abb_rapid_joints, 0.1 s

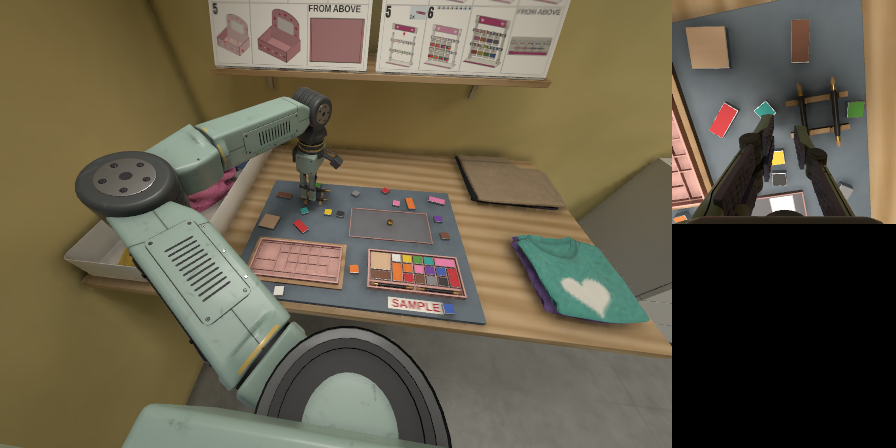R joints -63 107 91 95 78 90 68, 741 154 888, 1 10 -99, 99 -17 -1, 22. Torso joints 618. Base. Camera 233 10 1344, 64 8 -76, 13 -99 0
MoveAbsJ [-62.7,106.8,91.4,95.1,78.4,90.0,68.0], vmax, fine, tool0;
g_MoveTo 22.0;
Set_torso [617.9];
Set_base [0.0,0.0,0.0];

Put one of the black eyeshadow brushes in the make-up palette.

MoveAbsJ [-59.1,106.0,94.2,90.7,80.1,89.0,61.1], vmax, fine, tool0;
Set_base [-0.2,0.2,0.0];
